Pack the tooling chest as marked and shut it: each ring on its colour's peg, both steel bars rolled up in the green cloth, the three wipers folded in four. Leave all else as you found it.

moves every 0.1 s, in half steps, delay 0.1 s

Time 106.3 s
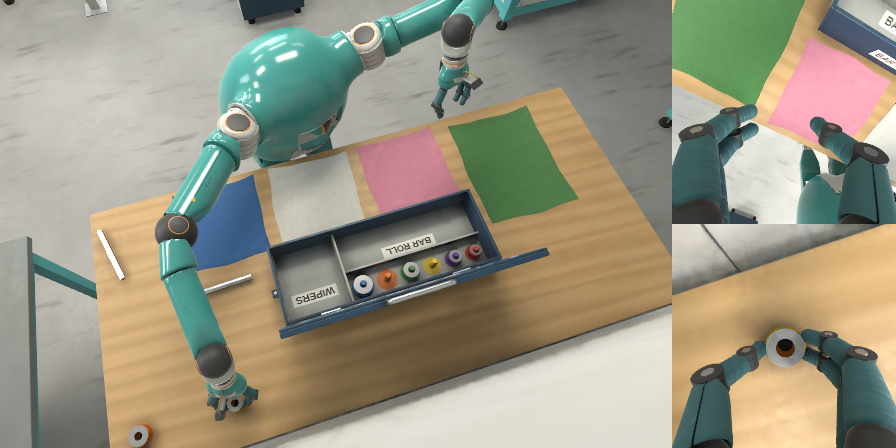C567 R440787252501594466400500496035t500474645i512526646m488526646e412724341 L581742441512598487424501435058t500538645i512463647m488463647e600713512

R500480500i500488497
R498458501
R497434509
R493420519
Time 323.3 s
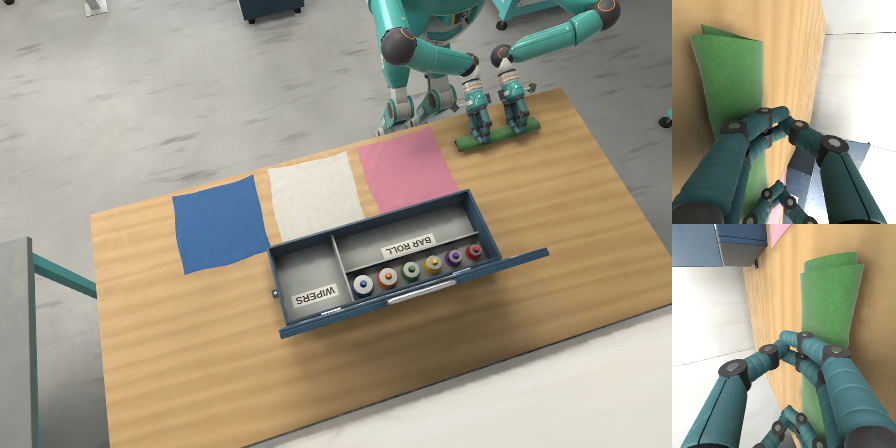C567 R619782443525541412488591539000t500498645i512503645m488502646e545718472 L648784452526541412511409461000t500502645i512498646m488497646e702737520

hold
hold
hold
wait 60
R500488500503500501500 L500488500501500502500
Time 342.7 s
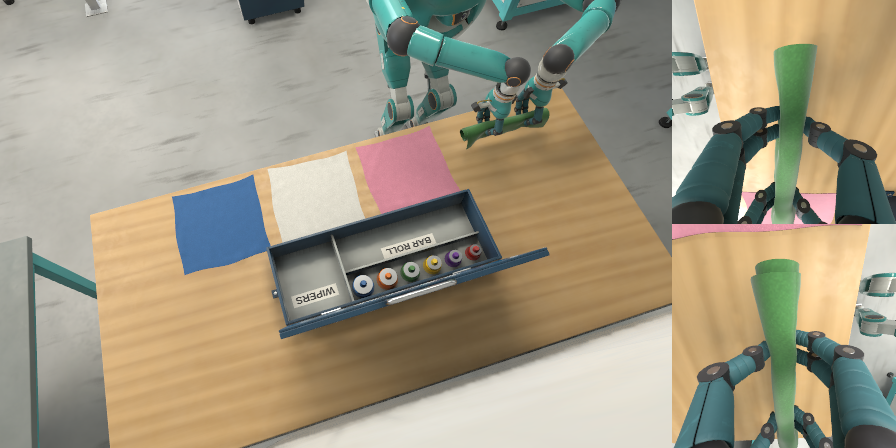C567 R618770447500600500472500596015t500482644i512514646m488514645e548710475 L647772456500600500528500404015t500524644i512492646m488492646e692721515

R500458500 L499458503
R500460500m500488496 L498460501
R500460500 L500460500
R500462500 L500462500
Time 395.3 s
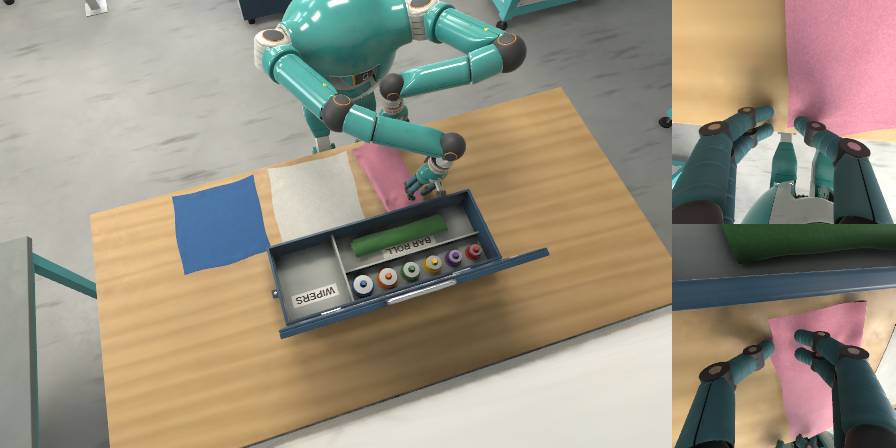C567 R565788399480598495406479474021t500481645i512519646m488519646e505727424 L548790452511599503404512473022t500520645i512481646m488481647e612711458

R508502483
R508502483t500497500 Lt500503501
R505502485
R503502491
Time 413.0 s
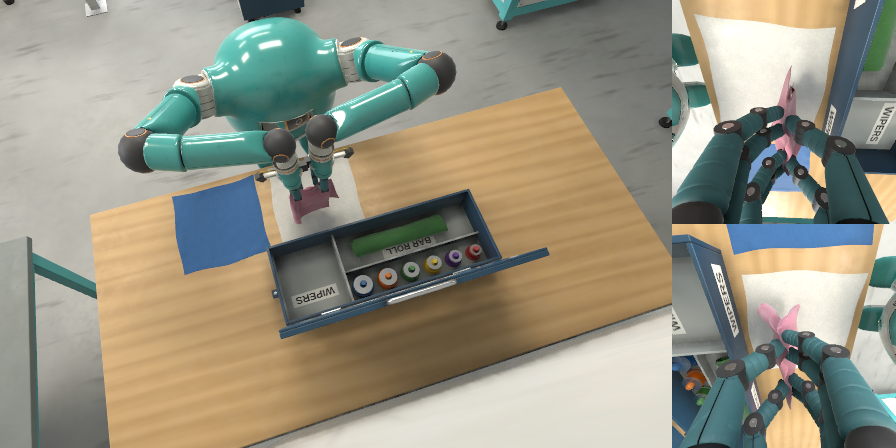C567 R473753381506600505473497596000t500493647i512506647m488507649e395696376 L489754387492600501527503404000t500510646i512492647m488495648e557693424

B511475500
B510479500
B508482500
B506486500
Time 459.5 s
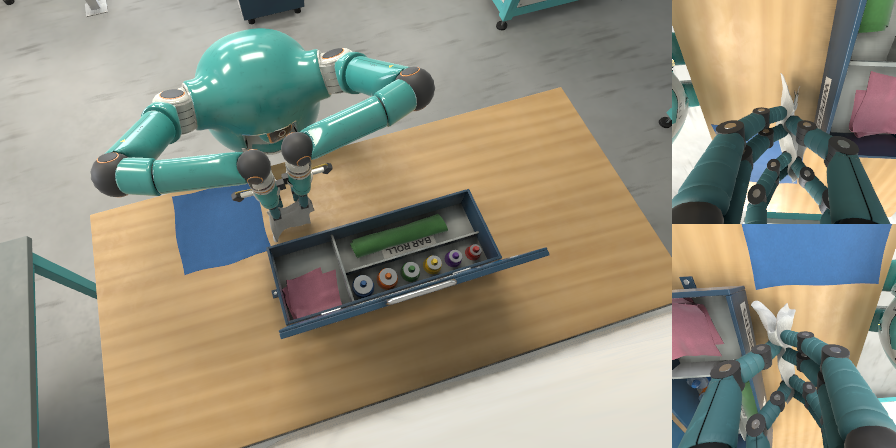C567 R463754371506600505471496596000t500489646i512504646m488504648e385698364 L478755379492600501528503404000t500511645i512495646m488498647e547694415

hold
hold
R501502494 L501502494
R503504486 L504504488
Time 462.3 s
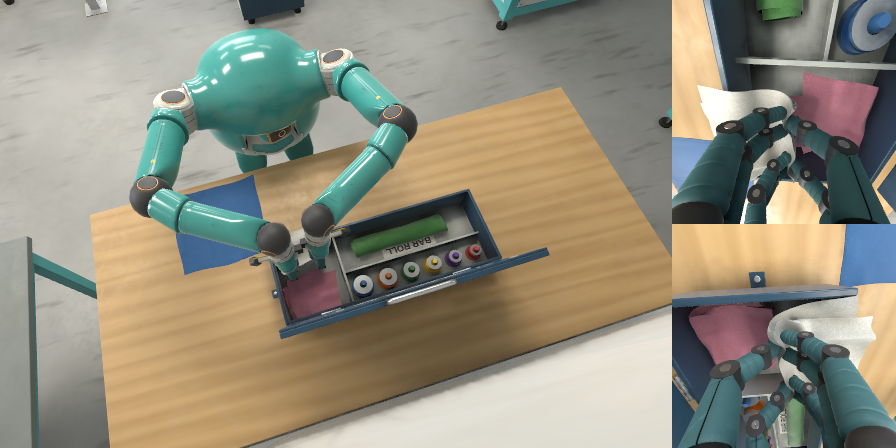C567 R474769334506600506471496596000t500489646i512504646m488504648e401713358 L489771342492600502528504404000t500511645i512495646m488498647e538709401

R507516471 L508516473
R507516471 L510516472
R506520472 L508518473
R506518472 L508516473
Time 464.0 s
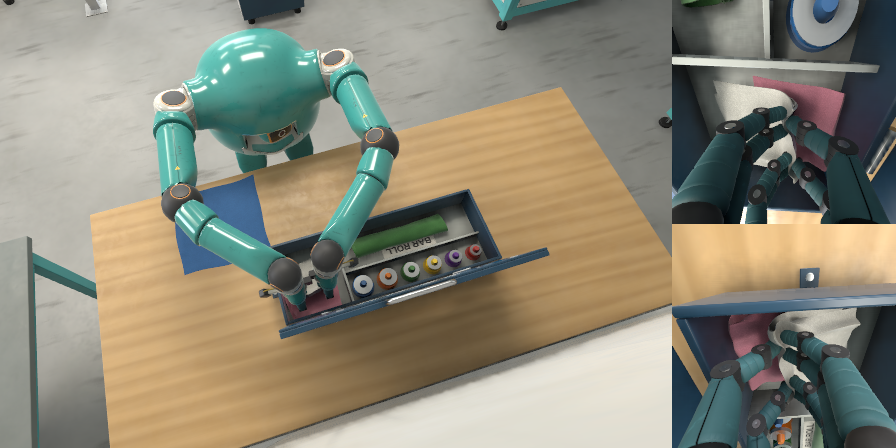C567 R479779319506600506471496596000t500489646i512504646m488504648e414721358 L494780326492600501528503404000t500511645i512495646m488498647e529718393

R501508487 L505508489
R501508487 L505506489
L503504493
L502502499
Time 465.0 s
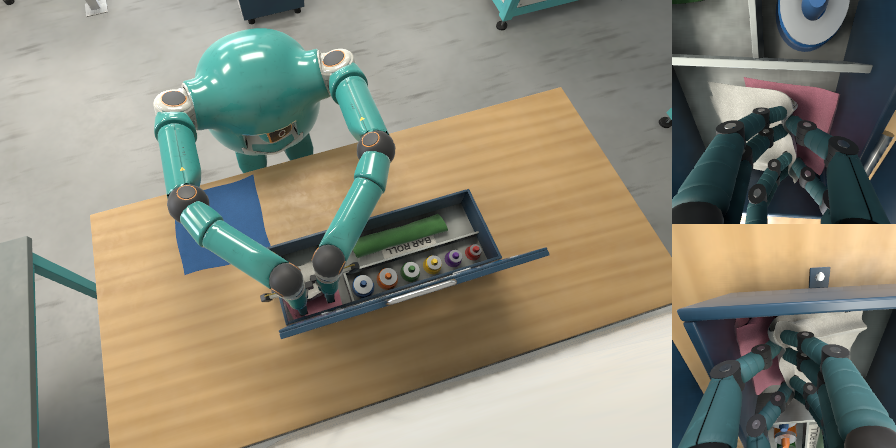C567 R479781316506600505471497596000t500489646i512504646m488504648e416723358 L495782324492600500528503404000t500511645i512495646m488498647e527720392

R501498497494502499500t500492499i500514500m500514499 L502498499t500508500i500487501m500484500
Rt500490499i500515500m500515499 Lt500510501i500486501m500483500
R500500500 Lt500509501i500490501
Rt500493500i500505500m500506500 Lt500504500i500496500m500494500
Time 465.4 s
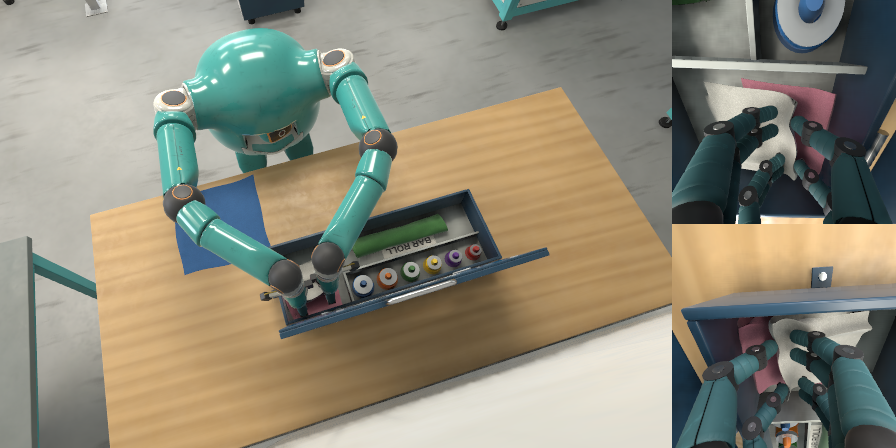C567 R479780316506600502471500596018t500482645i512518646m488518646e414722358 L495782324494600498528500404020t500519646i512482646m488483647e528720393

Rt500494501 Li500499500
hold
Rt500500501i500499500m500499500
Rt500505499i500497499m500496499
Rt500509497i500494498m500494498
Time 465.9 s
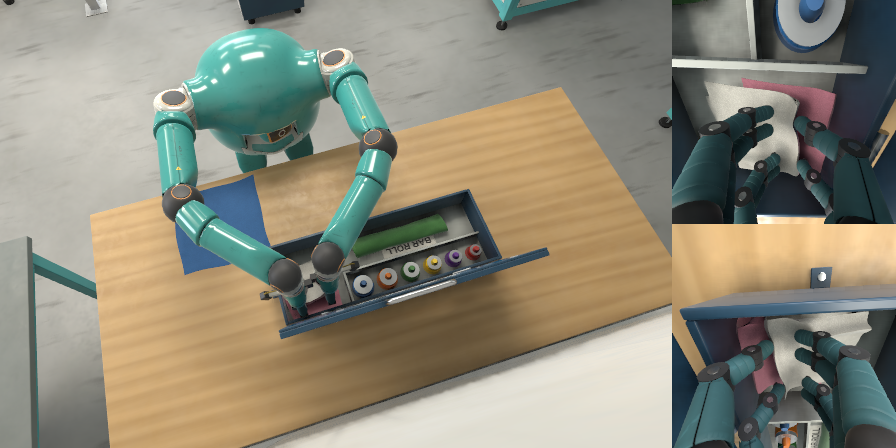C567 R479780316507600502471500596022t500480645i512519646m488519646e414722358 L495782324493600498528500404022t500520645i512481646m488481647e528720393

Ri500495499
Rt500503499i500497500m500497500
Rt500492503i500504502m500504502
R500500500t500489504 L500498500
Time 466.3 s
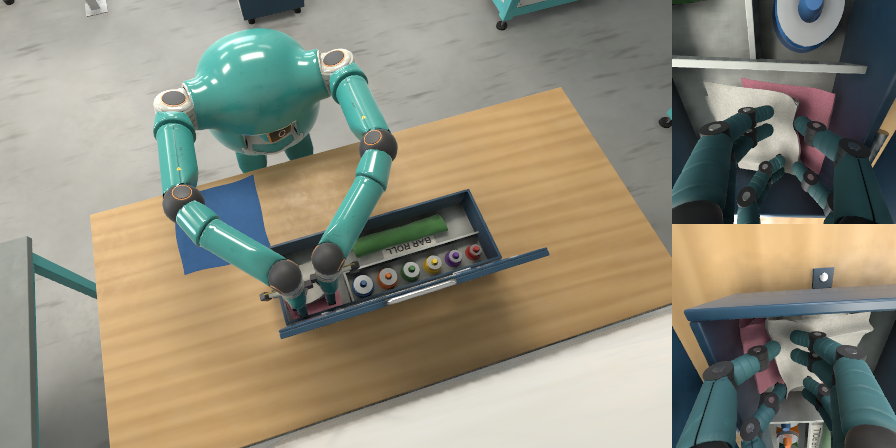C567 R479780316507600502471500596009t500488643i512514645m488514645e414722358 L495782324493600498528500404022t500520645i512481646m488481647e528720393

R501492497497500499500t500489503 L501492497497500499500
R501482494t500491501 L501482494494500499500
R502470492494500499500t500494501 L503470493494500499500
R503462493493498497500t500497500 L503462493492500498500
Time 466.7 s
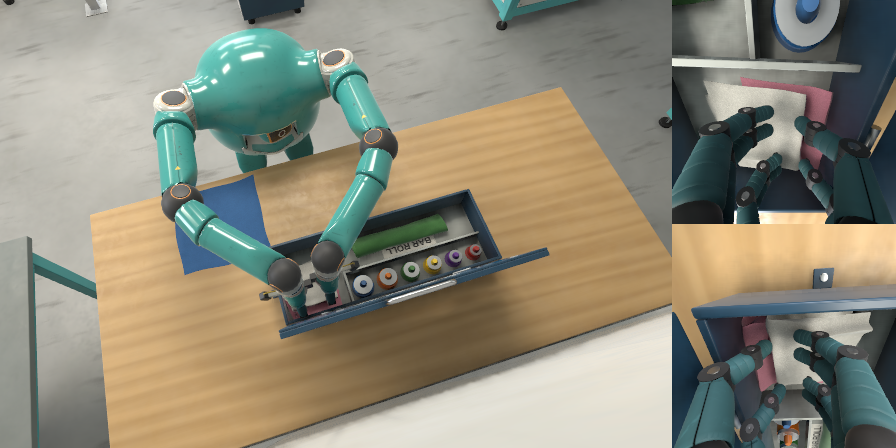C567 R479778315507600500471502596025t500476646i512519647m488518647e414720359 L495779323494600496528498404022t500520645i512481646m488481647e529717394

R500458500493500497500t500503500 L503458501
R494460509t500505499 L502460511497500499500
R489464517t500505499 L500464519
R485466522 L499468524
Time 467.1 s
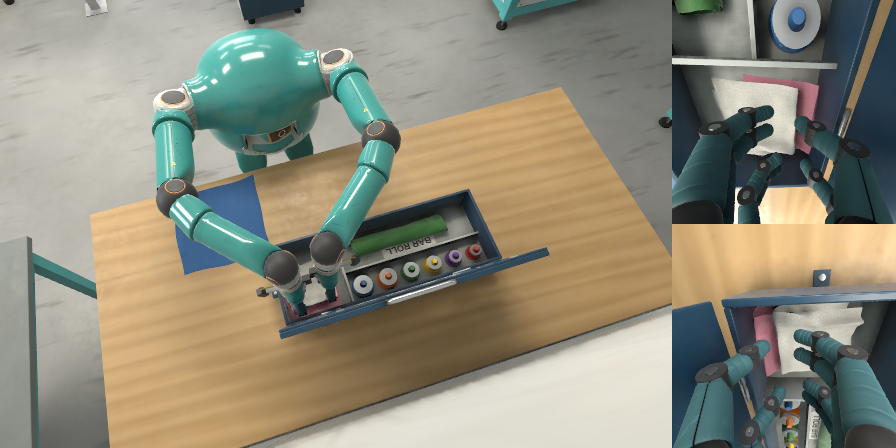C567 R479769316508600496471506596024t500478646i512519647m488518647e411715359 L496771324495600492528494404022t500520645i512481646m488481647e531712396

R486470526 L497470528
R486470526503500501500 L500470529503500501500
R485470524 L500468529
R487470523503500501500 L500470529503500501500
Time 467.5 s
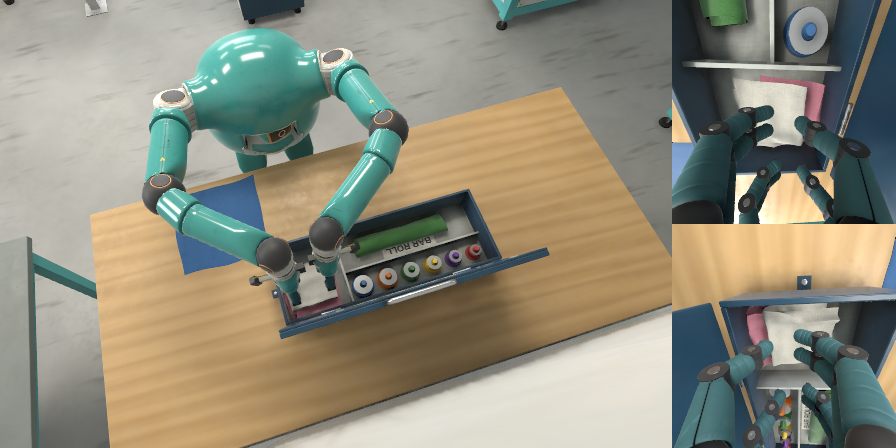C567 R475762321508600497471505596022t500479646i512519647m488518647e405711359 L495764330495600493528495404022t500520645i512481646m488481647e535708399

R489474519503500501500 L499476524503500501500
R493484514 L499484517
R496492508 L500492507
hold
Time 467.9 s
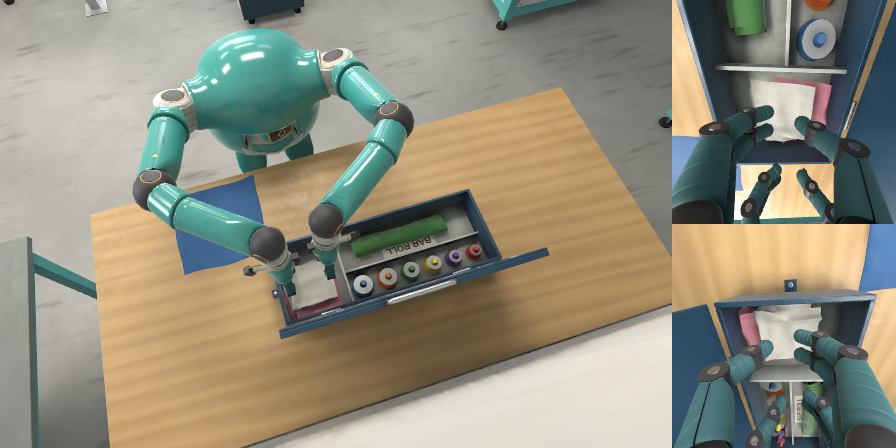C567 R473758325508600498471504596022t500479646i512519647m488518647e402708360 L495759334494600494528496404022t500520645i512481646m488481647e537705401

L500500500
hold
B499500500
B497497500
B492491500
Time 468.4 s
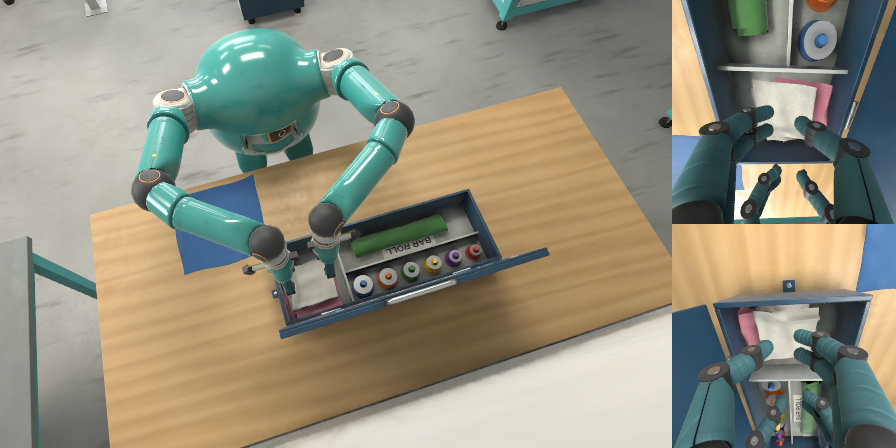C567 R473758325508600498471504596022t500479646i512519647m488518647e402708360 L495759335494600494528496404022t500520645i512481646m488481647e536705402

B486483500
B481477501
B477473501
B473469501
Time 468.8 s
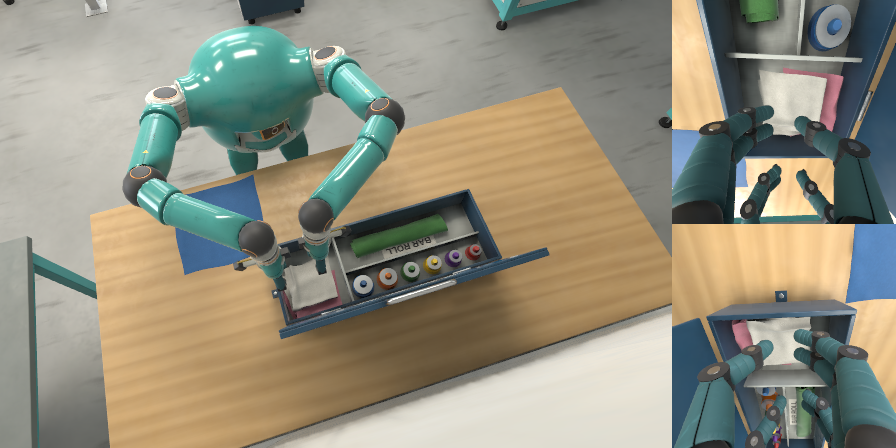C567 R464758329508600498471504596022t500479646i512519647m488518647e391708365 L486759339494600494528496404022t500520645i512481646m488481647e526705407

B471466500
B471466500
B471466501
B473468501
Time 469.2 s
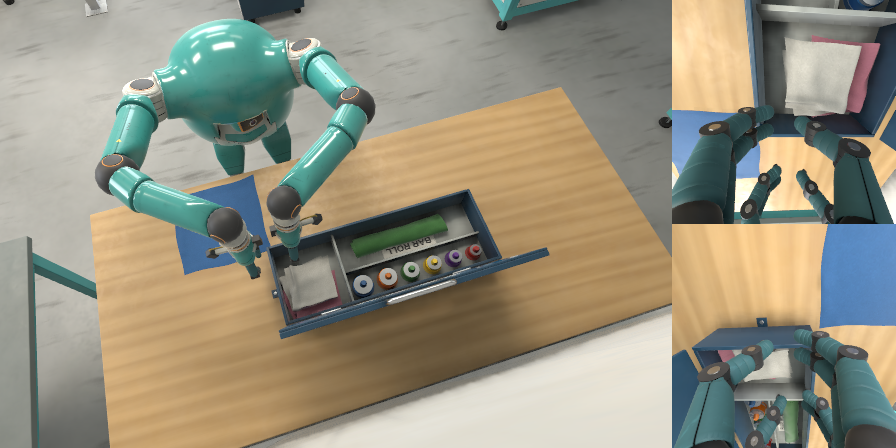C567 R449758336508600498471504596022t500479646i512519647m488518647e378708371 L471759346494600494528496404022t500520645i512481646m488481647e512705413

B476471501
B479476500
B484481500
B489487500
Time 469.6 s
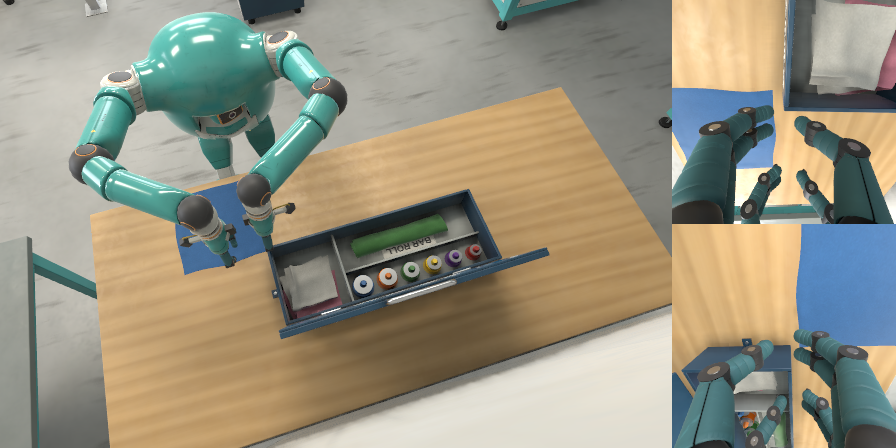C567 R432757343508600498471504596022t500479646i512519647m488518647e361708378 L454759353495600494528496404022t500520645i512481646m488481647e495705420

B494494500
hold
hold
hold
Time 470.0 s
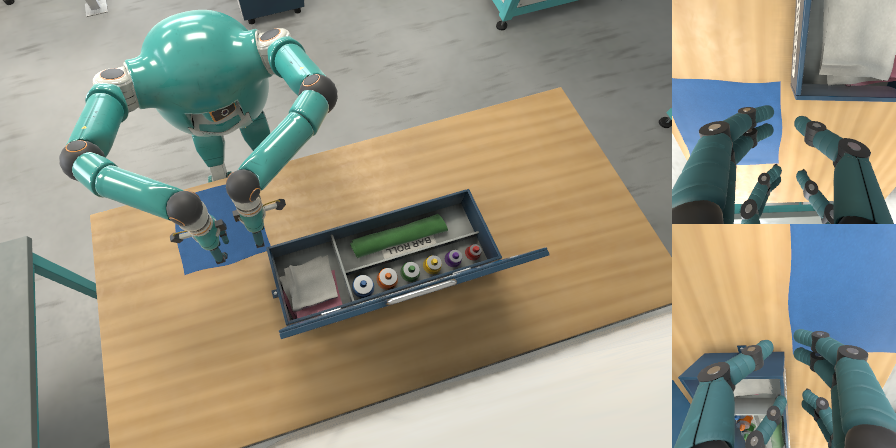C567 R430758345508600498471504596022t500479646i512519647m488518647e359708379 L452759354494600494528496404022t500520645i512481646m488481647e493705421

hold
hold
hold
hold
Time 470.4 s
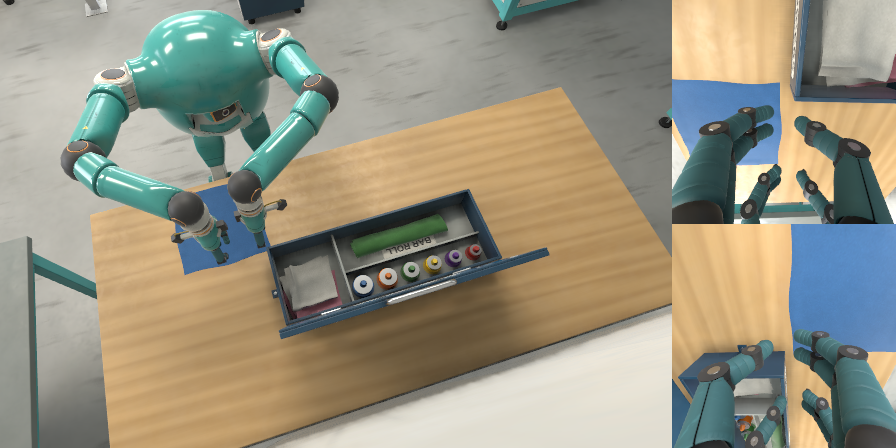C567 R430758345508600498471504596022t500479646i512519647m488518647e359708379 L452759354494600494528496404022t500520645i512481646m488481647e493705421

R490502514501496502500t500495500i500506500m500506500 L498500501502496499500t500506500i500494500m500494500
R479504533502492503500t500493500i500507500m500508500 L497502502503492498500t500507500i500493500m500493500
R465504552503486505500t500494500m500507500 L495502503504486499500
R455506566503482505500 L493504504506482498500
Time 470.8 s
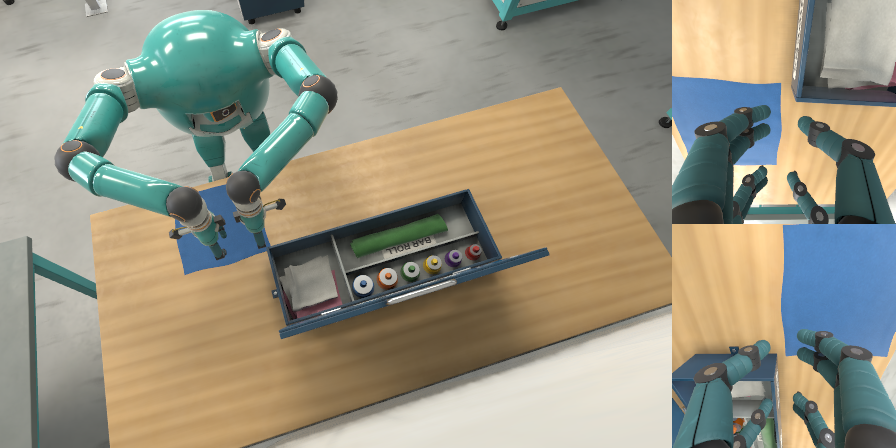C567 R425758351506600500465502594033t500474646i512524647m488525647e353707379 L451759355495600496534498406034t500526645i512475646m488475647e492705421

R452506572503482508500 L492504505508480497500
R452506572504482507500 L489504505508480497500
R456508575504480507500 L488504503508480497500
R460510574505480508500 L483506504507480496500
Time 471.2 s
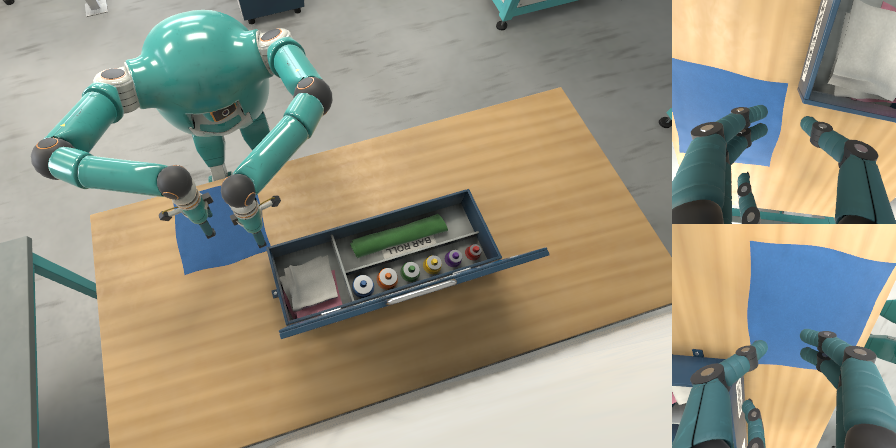C567 R415760367501600501452499588036t500473646i512526647m488526647e341706380 L449760356497600502548503412036t500527645i512474646m488474647e488705419

R470506560503476505500e474492508 L482504502503474498500
R482504545501470502500e482496505 L481504500500470500500
R488506539503466501500e488498503 L480504499500468500500
R489506538503466501500 L478506500500468500500
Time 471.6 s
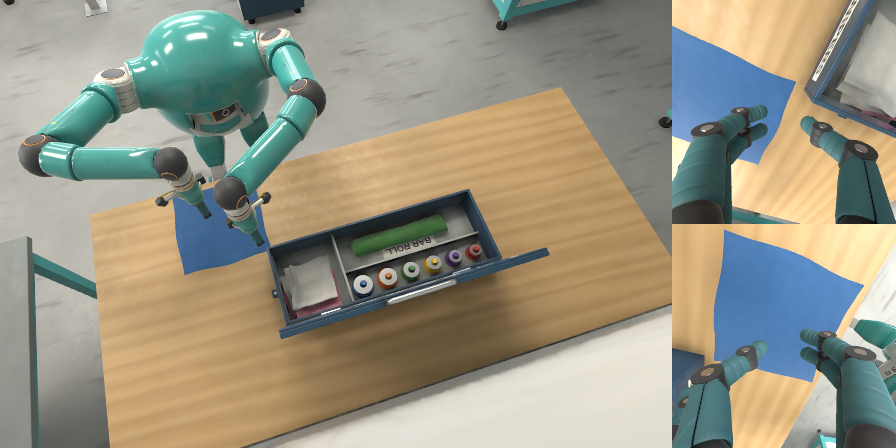C567 R410761378498600502435497576036t500473646i512526647m488526647e336705381 L445761356498600503565503424036t500527645i512474646m488474647e485705418

R490506540501468502500 L476506499500468500500
R493506540500468500500 L474506500498468501500
R493506540502468499500 L474506498498466501500
R492506539503466501500 L474506498500466500500
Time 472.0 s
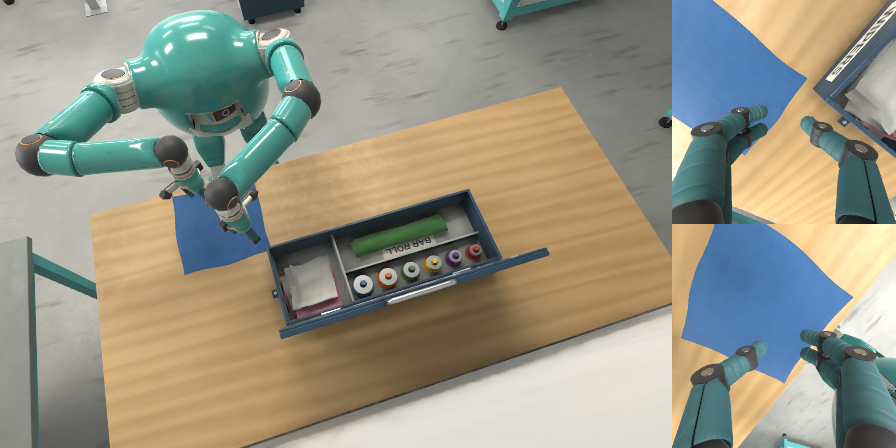C567 R408763387497600502418497558036t500473646i512526647m488526647e335705381 L440763356497600502582503443036t500527645i512474646m488474647e482705417

R493506536501466502500 L473506499500468500500
R496506534500468500500 L474506500500468500500
R498506530502468499500 L474508500500468500500
R496506527502468499500 L474508498500468500500
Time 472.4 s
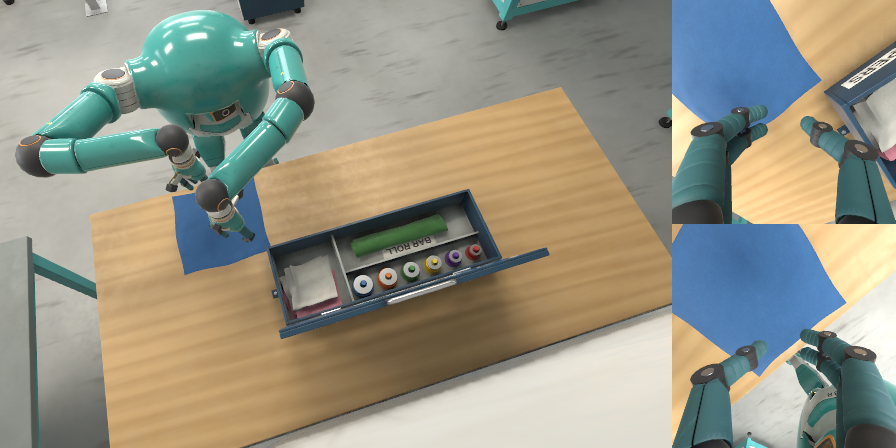C567 R407764394497600501407497535036t500473646i512526647m488526647e335706381 L434764356497600501593503465036t500527645i512474646m488474647e478704416

R498506523500468500500 L474508498500468500500
R499506520500468500500 L473508499500466500500
R501506516502468499500e502500499 L474508500498466501500
R502506513502466499500 L474510500498468501500
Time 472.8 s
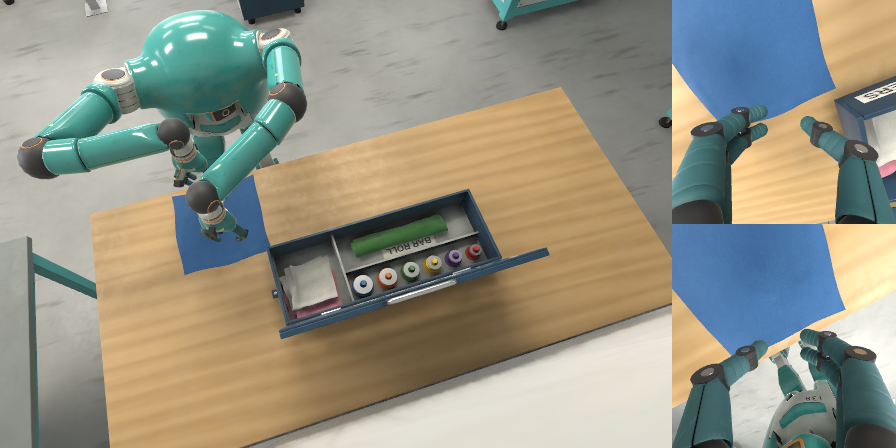C567 R406765398497600500401497512036t500473646i512526647m488526647e335707381 L428766355497600501599503489036t500527645i512474646m488474647e473704415

R502506511500466500500 L476510499499468498500
R502508511500468500500 L476510499499468498500
R502506511501468497500 L474510500500468500500
R501506509501468497500 L476508499500468500500
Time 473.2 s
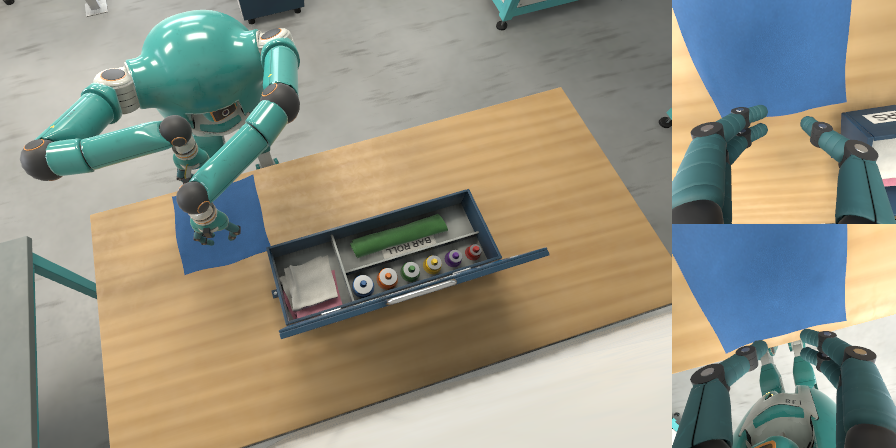C567 R407767401498600500401497487036t500473646i512526647m488526647e336708380 L423768355498600500599502513036t500527645i512474646m488474647e469704415

R502506506500474500500 L480506499500474500500
R502504506500482500500 L486506500500482500500
R501502504500490500500 L493504500500490500500
R500500500
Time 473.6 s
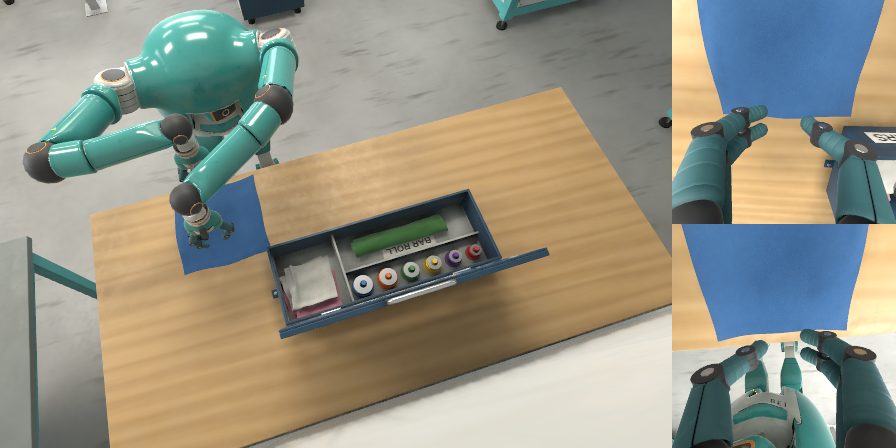C567 R407768402498600499404498472036t500473646i512526647m488526647e337709379 L419769355498600500596502528036t500527645i512474646m488474647e466705414

hold
hold
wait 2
R500510500 L502510499
R502522499 L502522496
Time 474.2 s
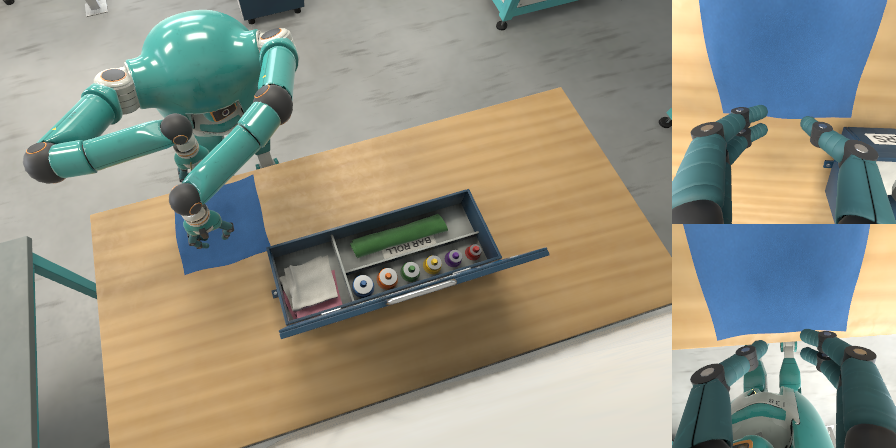C567 R407768402498600499404498472036t500473646i512526647m488526647e337710379 L419769355498600499596502528036t500527645i512474646m488474647e466705414

R505534497 L503534493
R504542495 L503542493
R504546495500498500500e506518494 L503546493e498516494
R506548494 L503548493500498500500
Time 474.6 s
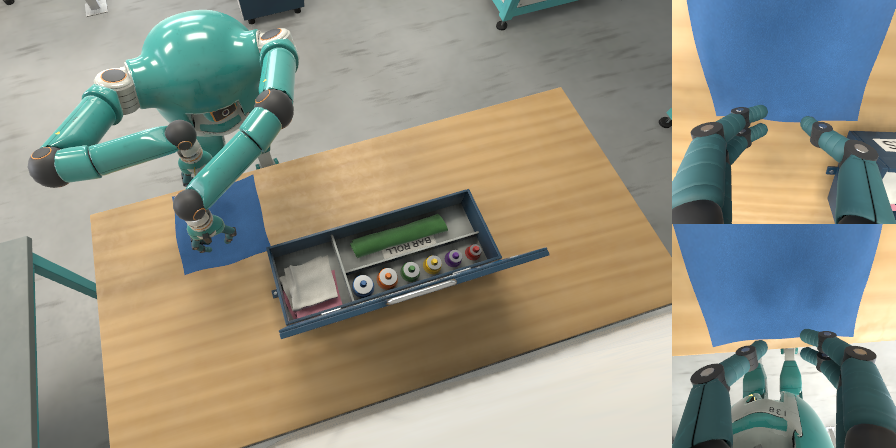C567 R408774401498600499404498472036t500473646i512526647m488526647e338713378 L420776354498600500596502528036t500527645i512474646m488474647e466708413

R505546497 L503548493
R503544498 L504546495
R502536499 L502536496
R500528500 L499526498
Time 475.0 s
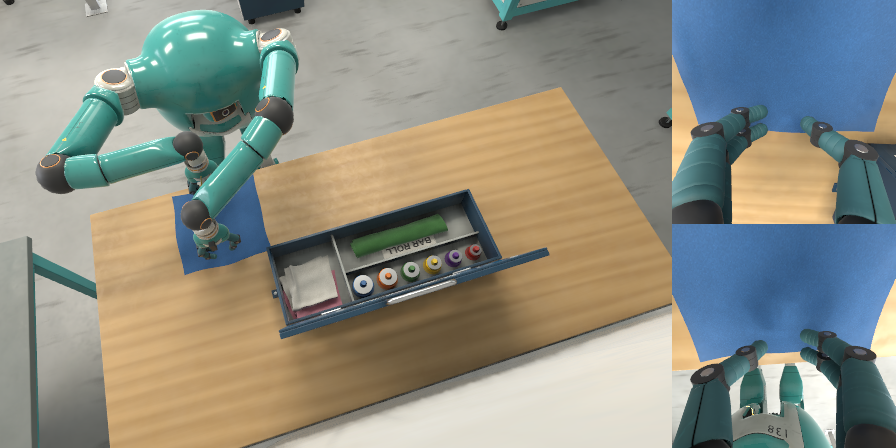C567 R409785400498600499404497471036t500473646i512526647m488526647e340719376 L421787352498600500596502529036t500527645i512474646m488474647e466714411

R500514500 L500514500
hold
hold
hold
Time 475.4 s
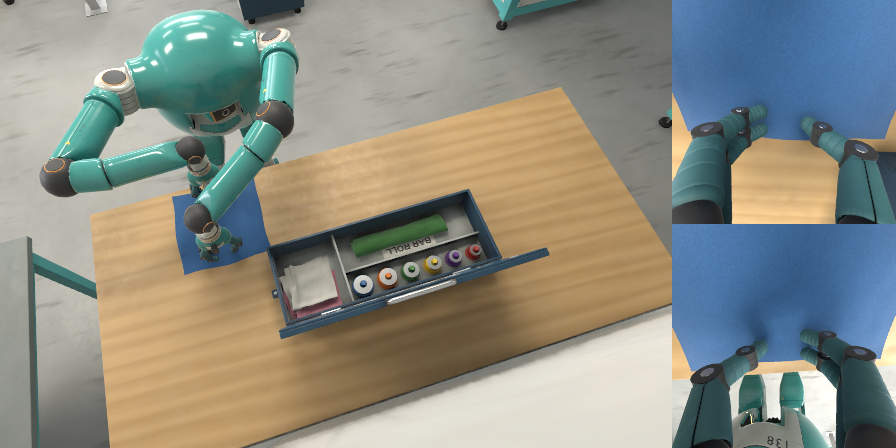C567 R409788400498600499404498471036t500473646i512526647m488526647e340720376 L421790352498600500596502529036t500527645i512474646m488474647e466714411

hold
R500504500 L500502500
R500506500 L500506500
R500508500 L500510500
R500508500 L500508500
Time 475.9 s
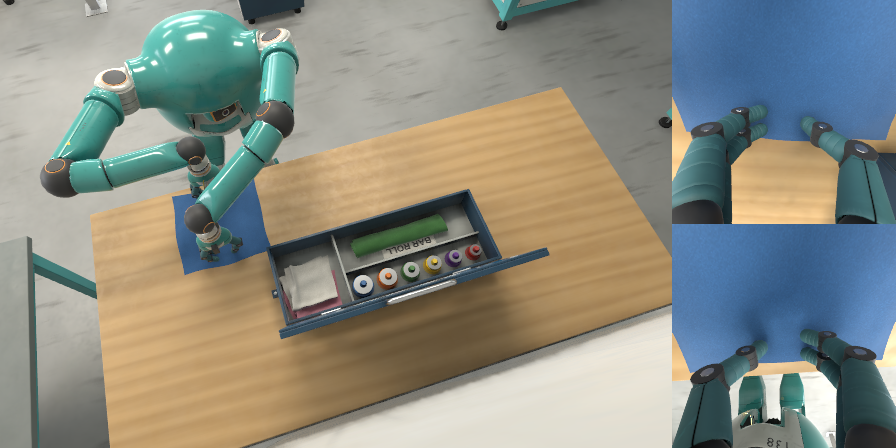C567 R409789400498600499404498472036t500473646i512526647m488526647e340721375 L421791352498600499596502529036t500527645i512474646m488474647e466715411

L500504500
L500504500
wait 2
Rt500504500i500495500m500495500 Lt500496500i500504500m500505500
hold
Rt500505500i500495500m500495500 Lt500496500i500504500
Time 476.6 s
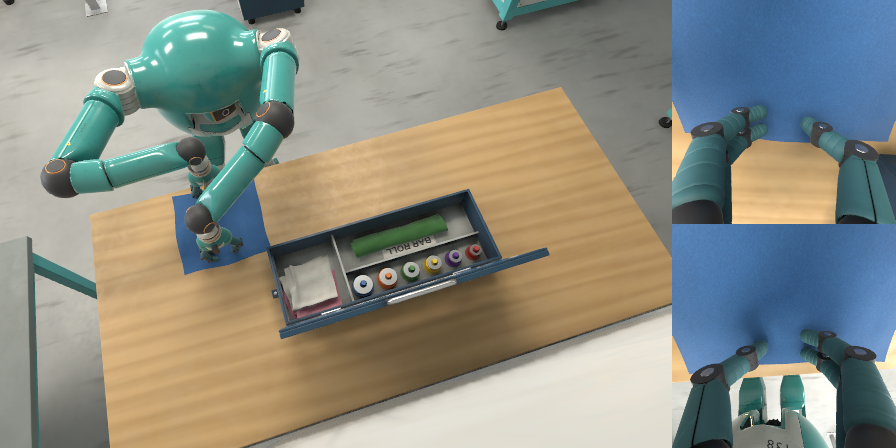C567 R409789400498600499404498472032t500475645i512524647m488524647e340721375 L421791352498600499596502529034t500526645i512475646m488475646e466715410

Rt500504500i500495500m500494500 Lt500496500i500504500m500505500
Rt500504500i500495500m500495500 Lt500496500i500504500m500505500
Rt500504500i500495500m500494500 Lt500496500i500504500
Rt500504501i500495500m500494500 Lt500496500i500504500m500504500
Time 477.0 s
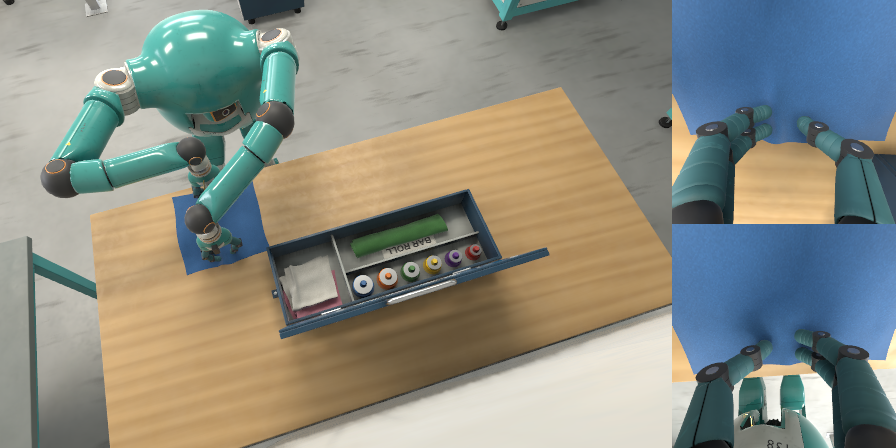C567 R409789400498600499404498472021t500479645i512518647m488518647e340721375 L421791352498600499596502529025t500522645i512480646m488481646e466715410

Rt500504501i500495500m500494500 Lt500496500i500504500m500504500
Rt500504500i500495500m500494500 Lt500496500i500504500m500504500
Rt500505500i500495500m500494500 Lt500496500i500504500m500504500
Rt500506500i500494500m500494500 Lt500496500i500504500m500504500
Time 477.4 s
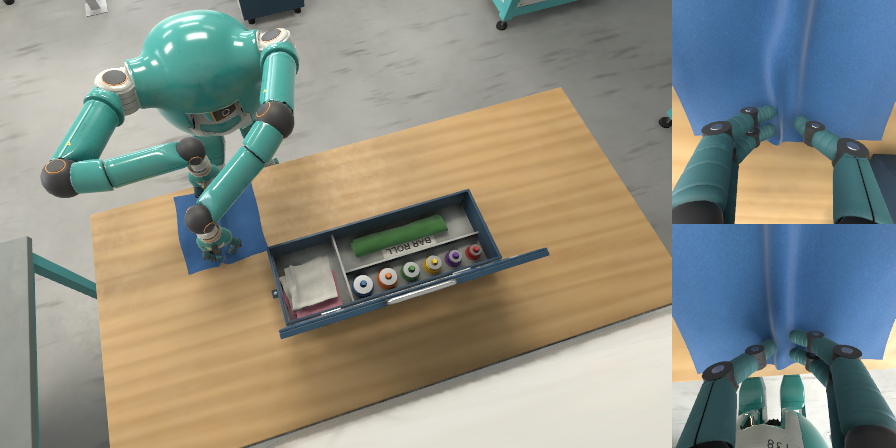C567 R409789400498600499404498472011t500484646i512513647m488512647e340721375 L421791352498600499596502529017t500518645i512484646m488485646e466715410

Ri500494500m500494500 Lt500495500i500504500m500504500
Rt500506499i500493499m500493499 Li500504500m500504500
Rt500500499i500492499m500493499 Lt500495500i500504500m500504500
Ri500496498m500493499 Lt500495500i500504500m500504500
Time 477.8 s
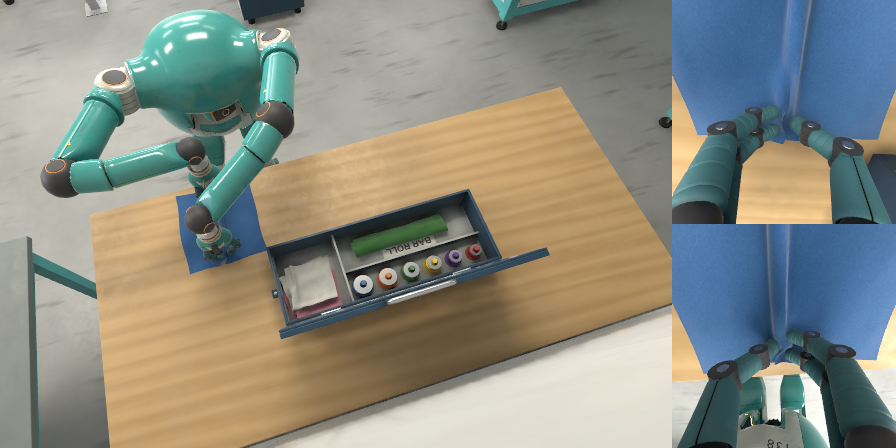C567 R409789400498600499404498472005t500487646i512511648m488507647e340721375 L421791352498600499596502529009t500514645i512488646m488489646e466715410

Rt500505498i500494498m500498499 Lt500495500i500504500m500504500
Rt500511496i500492496m500496497 Lt500495500i500505500m500505500
Rt500516494i500488495m500493495 Lt500494500m500505500
Rt500516494m500492496 Lt500494500i500505500m500505500
